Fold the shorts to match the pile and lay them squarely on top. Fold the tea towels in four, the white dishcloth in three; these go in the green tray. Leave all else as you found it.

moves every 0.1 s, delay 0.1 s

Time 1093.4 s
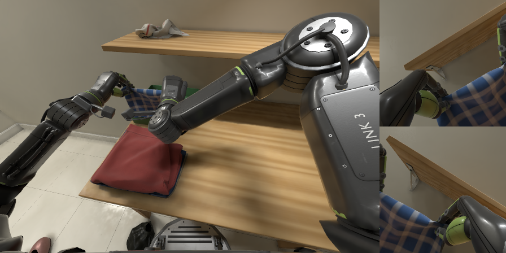C546 R486561365498559581510420559000t517535624i522550625m504550625r487547622l472549609e551516311 L442561373529559575490580441000t515465625i521450625m504449625r488453622l472451609e383586271 E500546

R505501522505500500500 L506501522505500499500
R505501522504500500500 L506501523505500499500
R505502522503500500500 L505501523504500499500
R506501521504500500500 L505501522503500500500
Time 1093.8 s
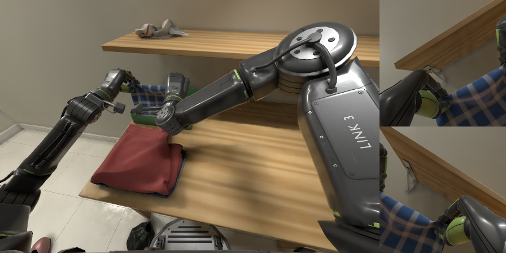C546 R487562376499554584509416554000t517535624i522550625m504550625r487547622l472549609e551519312 L445562383530554579491584446000t515465625i521450625m504449625r488453622l472451609e389591277 E500546

R505501520504500500500 L505502521503500500500
R504501519503500500500e495503501 L504500519503500499500
R504501518503500499500e492499499 L504500517503500499500
R504500516e491499499 L503500516503500500500
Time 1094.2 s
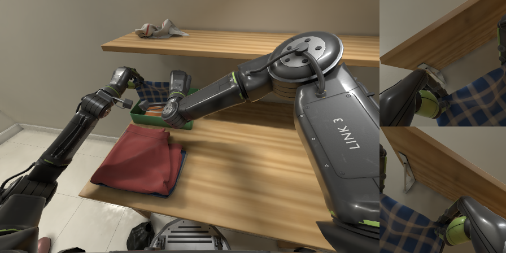C546 R489564385499550587509414550000t517535624i522550625m504550625r487547622l472549609e549520313 L446563393530550581491586450000t515465625i521450625m504449625r488453622l472451609e394592283 E500546

R503500514502500500500e492500499 L503501514503500500500
R503499508 L502499508
L502499502
R501498499
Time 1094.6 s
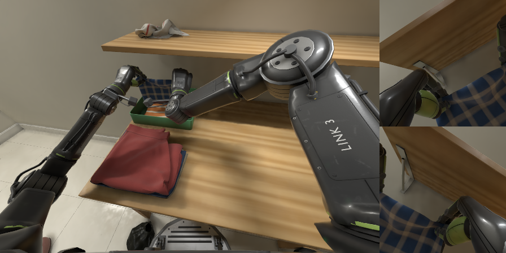C546 R490564391499548588508413548000t517535624i522550626m504550625r487547622l472549609e547520312 L447564398531548582491588453000t515465625i521450625m504449625r488453622l472451609e397592286 E500546

hold
hold
hold
R502499505 L502499505
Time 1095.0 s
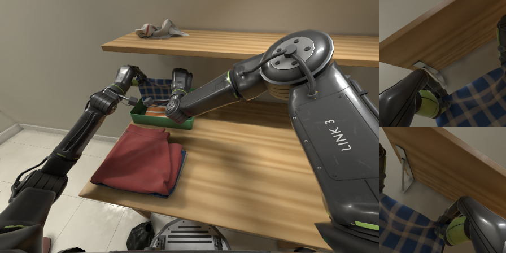C546 R490564391499548588508413548000t517535624i522550625m504550625r487547622l472549609e547520312 L447564398530548582491588453000t515465625i521450625m504449625r488453622l472451609e397592286 E500546

R503500511501500500500e496503501 L503499512
R504500515e494502500 L504499515
R504499516e495502500 L504500515501499500500
R504499516e495504501 L504499516
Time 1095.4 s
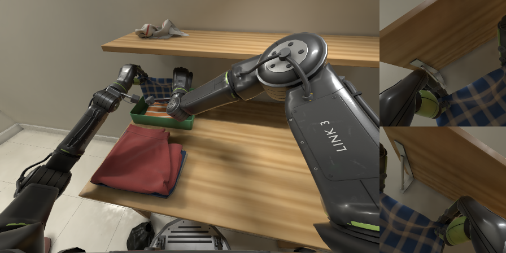C546 R491565396500547588508412547000t517535624i522550626m504550625r487547622l472549609e546521312 L448564404530548582491588453000t515465625i521450625m503449625r488453622l472451609e400591290 E500546

R504500517501500500500e495507502 L505499517
R504500518e494508502 L504500519501500500500
R505500520e493508502 L504500520
R505500520e493509502 L504500520
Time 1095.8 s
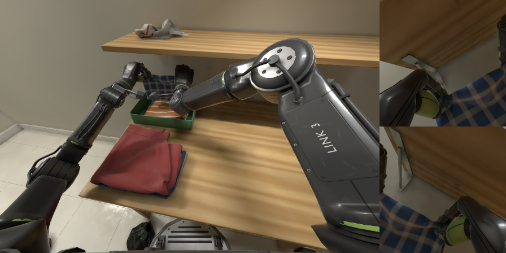C546 R492565405500547588508412547000t517535624i522550626m504550625r487547622l472549609e543524313 L449565412530547583492588454000t515465625i521450625m503449625r488453622l472451609e405588296 E500546

R505500519501500500500e493510502 L505500519
R504500518 L504501519
R504500518 L504500518
R504501517 L504500516
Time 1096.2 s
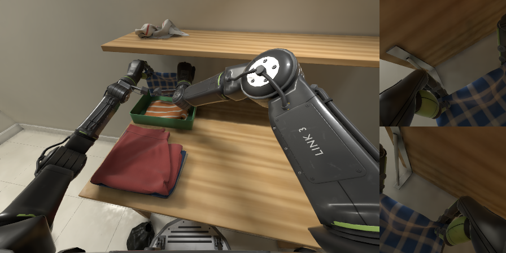C546 R494566414500546589508412546000t517535624i522550626m504550625r487547622l472549609e541529314 L451566421530547583492588454000t515465625i521450625m503449625r488453622l472451609e410583302 E500546

R504500515 L504500515
R504500513 L504500514
R503500512 L504500513
R502499507e495508500 L502500507
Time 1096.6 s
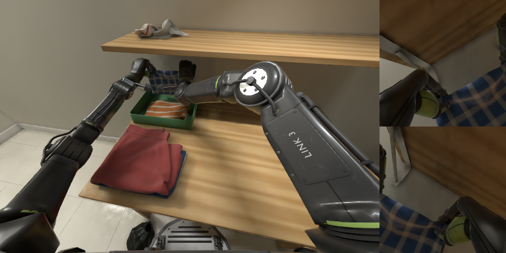C546 R495567420500546589508412546000t517535624i522550626m504550625r487547622l472549609e540533315 L452567428530547583491588454000t515465625i521450625m503449625r488453622l472451609e413579306 E500546

R502498501e496502499
hold
hold
hold
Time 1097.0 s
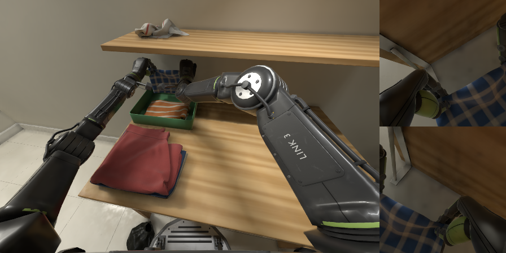C546 R496567422500546589508412546000t517535624i522550626m504550625r487547622l472549609e538534315 L453567430530546583492588454000t515465625i521450625m503449625r488453622l472451609e414577307 E500546

hold
hold
R501498499
hold
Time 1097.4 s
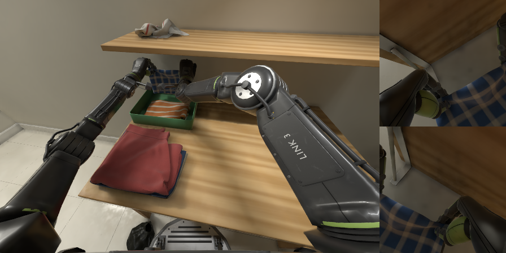C546 R496567422500546589508412546000t517535624i522550626m504550625r487547622l472549609e538534315 L452567430530547583492588454000t515465625i521450625m503449625r488453622l472451609e414577307 E500546

hold
hold
hold
hold
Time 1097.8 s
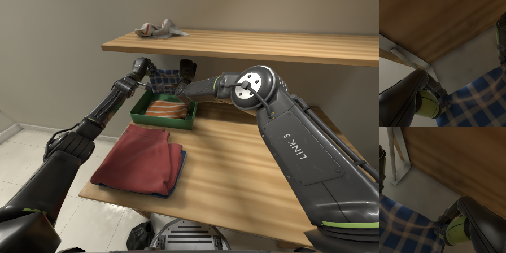C546 R496567423500546589508412546000t517535624i522550626m504550625r487547622l472549609e538534315 L452567430530547583492588454000t515465625i521450625m503449625r488453622l472451609e414577307 E500546

hold
hold
hold
hold
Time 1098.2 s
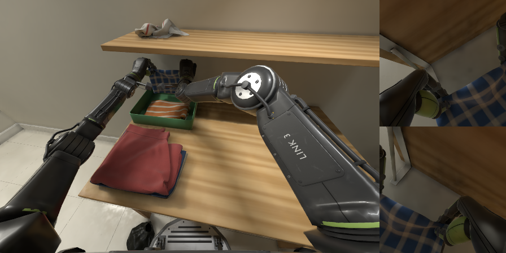C546 R496567423500546589508412546000t517535624i522550626m504550625r487547622l472549609e538534315 L452567430530547583492588454000t515465625i521450625m503449625r488453622l472451609e414577307 E500546

hold
hold
hold
hold
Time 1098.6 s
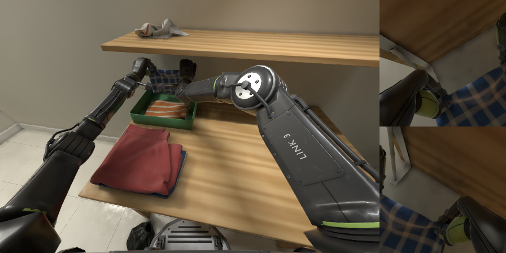C546 R496567423500546589508412546000t517535624i522550626m504550625r487547622l472549609e538534315 L452567430530547583492588454000t515465625i521450625m503449625r488453622l472451609e414577307 E500546

hold
hold
hold
hold
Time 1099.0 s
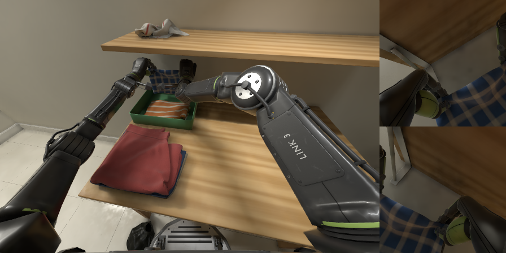C546 R496567423500546589508412546000t517535624i522550626m504550625r487547622l472549609e538534315 L452567430530547583492588454000t515465625i521450625m503449625r488453622l472451609e414577307 E500546

hold
hold
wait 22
L501498499
hold
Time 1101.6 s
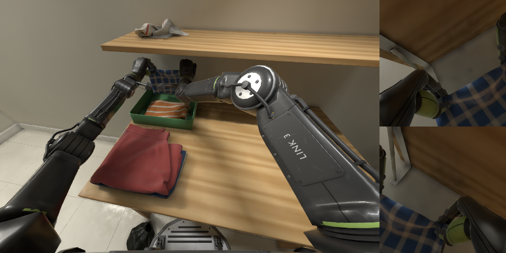C546 R496567423500546589508412546000t517535624i522550626m504550625r487547622l472549609e538534315 L452567430530547583492588454000t515465625i521450625m503449625r488453622l472451609e414577307 E500546

hold
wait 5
Le498494501
Le494487501
Le490479502
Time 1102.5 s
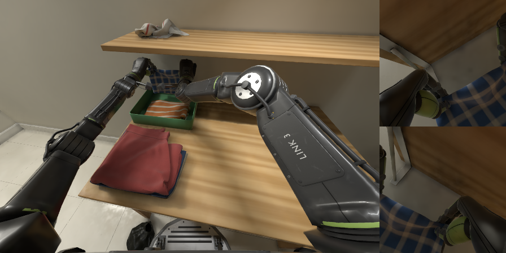C546 R496567423500546589508412546000t517535624i522550626m504550625r487547622l472549609e538534315 L452567430530547583491588454000t515465625i521450625m503449625r488453622l472451609e414576307 E500546

Le486470502
L498500499e485464504
Le486462504
Le488460503
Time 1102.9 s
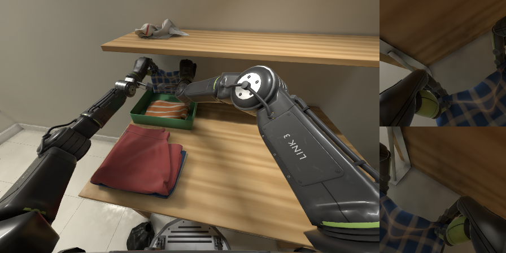C546 R496567423500546589508412546000t517535624i522550626m504550625r487547622l472549609e538534315 L455566430533545583490589456000t515465625i521450625m504449625r488453622l472451609e411568308 E500546

Le493467502
L499501498e500476504
Le503479503
Le505478504
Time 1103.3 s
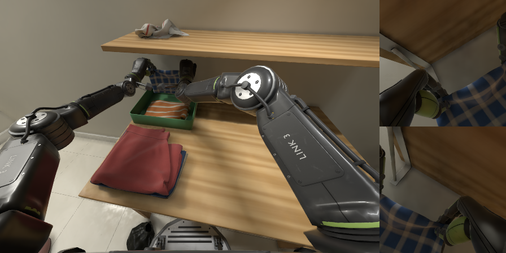C546 R496567423500546589508412546000t517535624i522550626m504550625r487547622l472549609e538534315 L452567430530546584491589454000t515465625i521450626m504449625r488453622l472451609e409555309 E500546

Le506480505
Re499502500 Le506486503
hold
L502500499499500500500
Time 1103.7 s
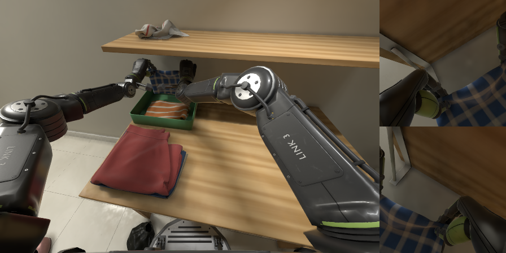C546 R496567423500546589508412546000t517535624i522550626m504550625r487547622l472549609e538534315 L452567430530546584491589454000t515465625i521450626m504449625r488453622l472451609e411549310 E500546

hold
L501498498
hold
hold
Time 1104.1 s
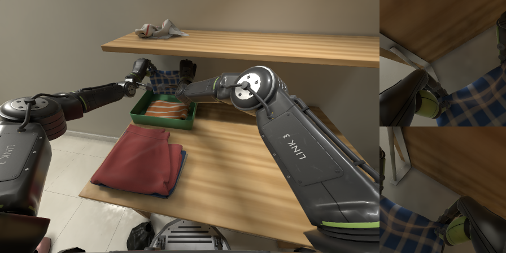C546 R496567423500546589508412546000t517535624i522550626m504550625r487547622l472549609e538534315 L453567430530547583492588454000t515465625i521450626m504449625r488453622l472451609e411549310 E500546

hold
hold
hold
hold
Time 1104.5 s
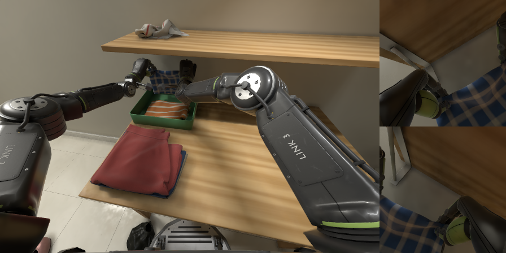C546 R496567423500546589508412546000t517535624i522550626m504550625r487547622l472549609e538534315 L453567430530547583492588454000t515465625i521450626m504449625r488453622l472451609e411549310 E500546

hold
hold
hold
hold
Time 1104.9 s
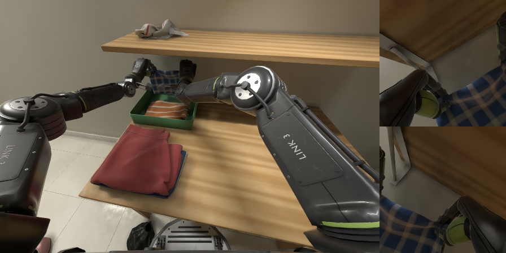C546 R496567423500546589508412546000t517535624i522550626m504550625r487547622l472549609e538534315 L453567430530547583492588454000t515465625i521450626m504449625r488453622l472451609e411549310 E500546

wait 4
R501503498499500501500 L501502497
R501507497 L500507496499500500500
R501509496499499500500 L500509496
R500509495498499500500 L500508495498499500500
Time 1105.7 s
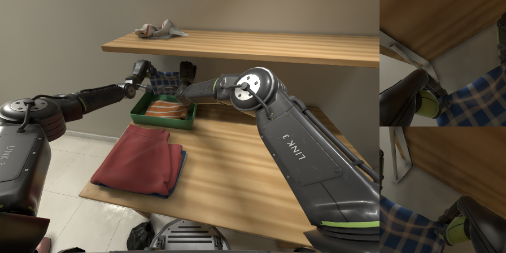C546 R496570422499547588508412547000t517535624i522550626m504550625r487547622l472549609e538535315 L452570429531547583492588453000t515465625i521450626m504449625r488453622l472451609e410550310 E500546

R500509494497500501500 L500508493498499501500
R500509493497500501500 L500509492497500501500
R500509491496500501500e505503502 L500510491496500501500
R500509490495500501500e510504503 L500509490495500501500
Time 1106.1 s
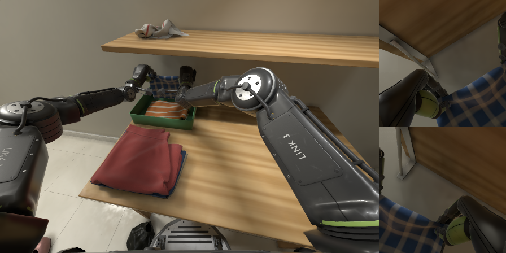C546 R495575419498552585509415552000t517535624i522550625m504550625r487547622l472549609e540535315 L452575426529552580491585449000t515465625i521450626m504449625r488453622l472451609e407550308 E500546

R500509490495500501500e509503502 L500508489495500501500
R499508489495500501500e507501501 L499507489495500501500
R499507488495500501500e507500501 L499506489495500501500
R499505489495500501500e509501501 L499505489495500501500
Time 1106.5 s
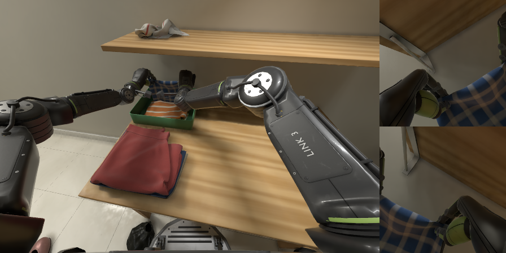C546 R494579414498558581510419558000t517535624i522550625m504550625r487547622l472549609e544535316 L451579422529558576490581442000t515465625i521450625m504449625r488453622l472451609e404548306 E500546

R500504490495500501500e509501501 L500504489495501501500
R500504490495500501500e507501501 L500503489495501501500
R499503490495500500500e506501501 L500503490495500501500
R500502491496500500500e506501501 L500502491495500501500
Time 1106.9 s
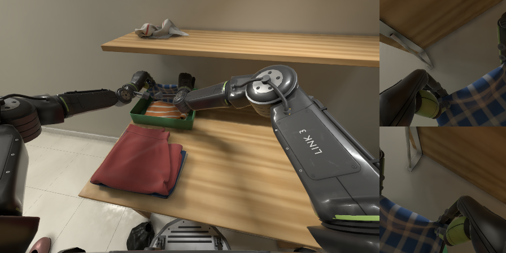C546 R493582410497565576511424564000t517535624i522550625m504550625r487547622l472549609e548535317 L450582418528564572489576436000t515465625i521450625m504449625r488453622l472451609e401544304 E500546

R500501494 L500501494
R501500498499500501500
hold
hold
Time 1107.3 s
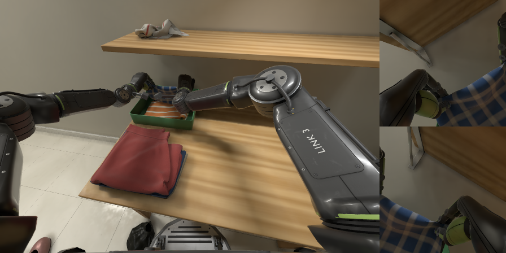C546 R493583409497566575512426566000t517535624i522550625m504550625r487547622l472549609e549535317 L450583416528566570489574434000t515465625i521450625m504449625r488453622l472451609e401543304 E500546

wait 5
R501499498
R500500496499500500500 L501500497499501500500
R500502495498500500500e504503500 L500502494497502501500
R500503494497500501500e507506501 L499503493497503501500
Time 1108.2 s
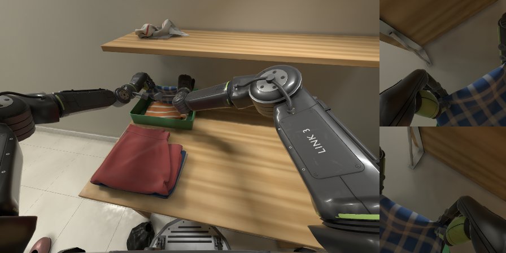C546 R493583408497567574512427567000t517535624i522550625m504550625r487547622l472549609e549535317 L450583416529567569488574433000t515465625i521450625m504449625r488453622l472451609e400543303 E500546

R500504493496500501500e506505501 L500503493497504501500
R500504492496500501500e504503501 L500503493496505501500
R500505492496500501500 L500503492496505501500
R500505492496499501500 L499504492496505501500
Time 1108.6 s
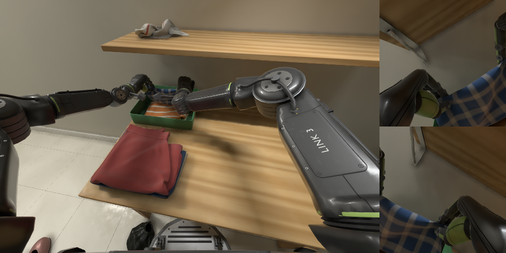C546 R493585405496571570513431571000t517535624i522550625m504550625r487547622l472549609e552536317 L449585413532571563482569430000t515465625i521450625m504449625r488453622l472451609e397545301 E500546

R499505492496499500500 L500504492496505501500
R500504493496500500500 L500504492496504501500
R499504493496500501500 L500503492496504501500
R500503493496500501500 L501502493497504501500
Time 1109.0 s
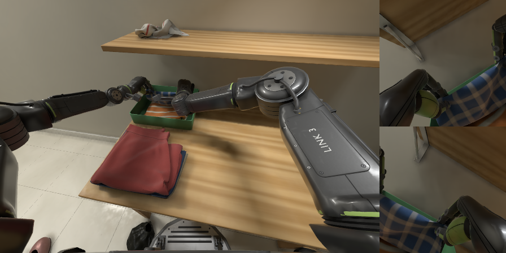C546 R492588402495575566513435575000t517535624i522550625m504550625r487547622l472549609e553536317 L449588410535575556476565427000t515465625i521450625m504449625r488453622l472451609e394549299 E500546

R501503494497500500500 L500502494497503501500
R501501497498500500500 L500501496
L501499498
hold
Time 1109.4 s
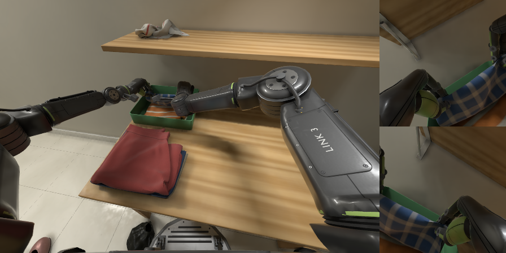C546 R492590400494578562513439578000t517535624i522550625m504550625r487547622l472549609e553536317 L448590408536578552473562426000t515465625i521450625m504449625r488453622l472451609e393551298 E500546

hold
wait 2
L502498498
hold
hold
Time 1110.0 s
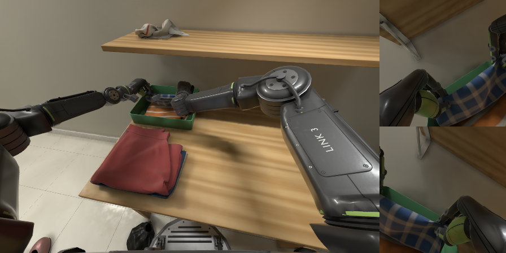C546 R492590401495578562513439578000t517535624i522550625m504550625r487547622l472549609e553536317 L449590408536578552473562426000t515465625i521450625m504449625r488453622l472451609e393551298 E500546

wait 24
L502498499
Le499508499
Le499509499
Le499510499
Le499511499
Le499512499
Le499514499
Re499501500 L502498498500501500500e499549494
Le500558493
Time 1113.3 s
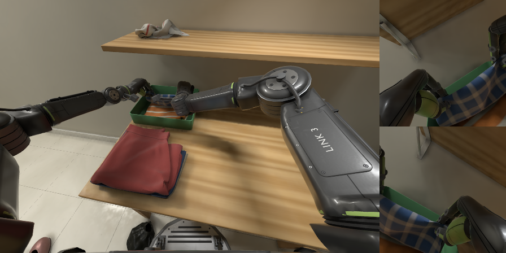C546 R492590401494578562513439578000t517535624i522550625m504550625r487547622l472549609e553536317 L451589407538577551472562427000t515465625i521450625m504449625r488453622l472451609e393555298 E500546

L492500500500497501500e501551492
Le503534494
Le506522499
Le508520500
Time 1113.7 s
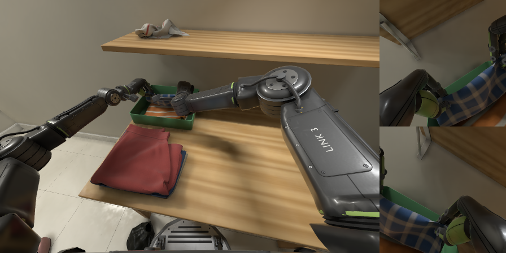C546 R492589401495578562513439578000t517535624i522550625m504550625r487547622l472549609e553536317 L449590408536578552473561426000t515465625i521450625m504449625r488453622l472451609e395571296 E500546

R501500497499500501500 L502499497499501501500
R500503494497500501500 L500502495498501501500
R500504492496500501500 L500503493497500502500
R500504492495500501500 L500504492496500502500
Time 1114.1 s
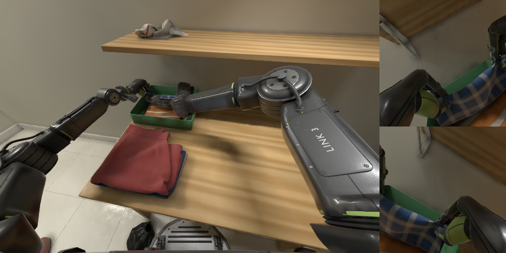C546 R491591398494580559514442580000t517535624i522550625m504550625r487547622l472549609e554536317 L448591406535580549472559424000t515465625i521450625m504449625r488453622l472451609e395574295 E500546

R500504493495500501500 L500503492495501502500
R500504492495500501500 L500504492495501502500
R500504492495500501500 L500504492495501502500
R499504492494500501500 L500504491494501502500
